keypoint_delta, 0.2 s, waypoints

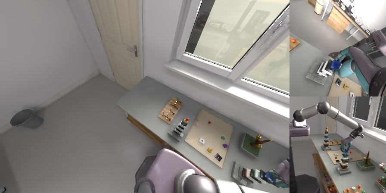R 717 707 -37, -1 100 -2, -63 -2 -78, 24, tips 14 26 125, 24 65 126, 6 66 125, -10 43 55, -22 42 51. Base. Camera 932, 0 80 60, 100 0 0

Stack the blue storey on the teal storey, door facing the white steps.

R500513500492500489510500512t502520494i498489497m500492497r500500500l500500500 B500501500
